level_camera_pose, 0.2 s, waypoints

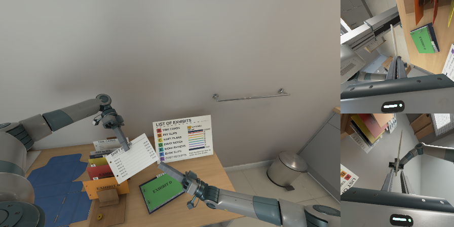R -39 557 359, -87 -32 38, -6 -71 -71, 24. L -205 510 420, 52 59 -62, 6 70 71, 3. Base. Camera 852, 0 59 81, 100 0 0
R490639340413468538494429429024 L449628355552559438506570571003 B500500500

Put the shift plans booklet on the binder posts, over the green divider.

R481636344413468538494429429024 L449627355552559438505571571000
